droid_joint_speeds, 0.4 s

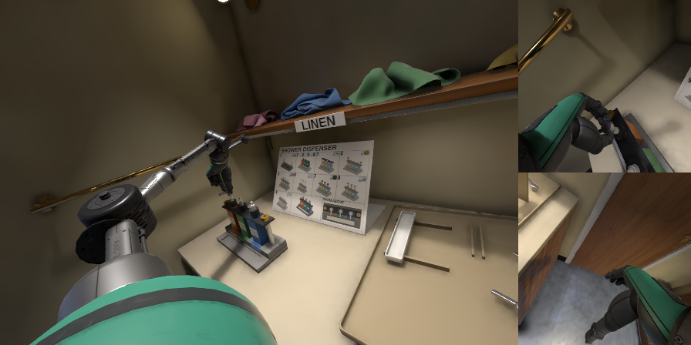R joints 37 54 -10 144 47 -101 46, 448 -217 94, 0 0 -100, 100 1 0, 96, tips 15 -12 123, 21 106 124, 4 106 125, -13 107 122, -28 104 102. L joints 67 111 -45 72 67 -85 65, 291 806 206, 0 0 -100, 17 -99 0, 18, tips 15 -30 124, 23 -63 125, 7 -63 125, -10 -43 56, -22 -42 51. Torso joints 123. Base. Head 67 9. Camera 175 86 440, 32 91 -27, 88 -39 -27

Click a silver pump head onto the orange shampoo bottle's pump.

[0.00, 0.00, 0.00, 0.00, 0.00, 0.00, 0.00, 0.00, 0.000, 0.000, 0.000, 0.000, 0.000, 0.000, 0.000, 0.000, 0.000, 0.000, 0.000, 0.000, 0.000, 0.000, 0.000, 0.00, 0.01, -0.01, -0.01, 0.00, 0.01, -0.01, 0.98, 0.003, -0.016, -0.010, -0.001, 0.009, -0.004, -0.001, 0.009, -0.005, 0.000, 0.000, 0.000, 0.000, 0.000, 0.000, 0.000, 0.000, 0.000, 0.000, 0.00, 0.00]
